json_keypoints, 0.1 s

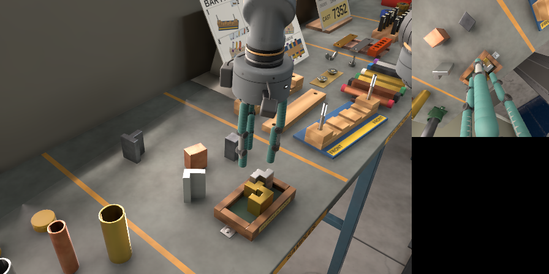R 461 76 105, 1 0 -100, -33 -95 0, 50. Base. Camera 275 632 567, 38 -71 -59, -88 -47 0
{"arm": {"points": [460.1, 76.1, 224.9, 472.1, 108.8, 104.9, 449.3, 42.7, 105.0]}, "base": [0.0, 0.0, 0.000]}

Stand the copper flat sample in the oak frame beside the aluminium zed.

{"arm": {"points": [512.5, 69.4, 225.9, 512.8, 103.9, 105.8, 511.6, 34.1, 106.0]}}
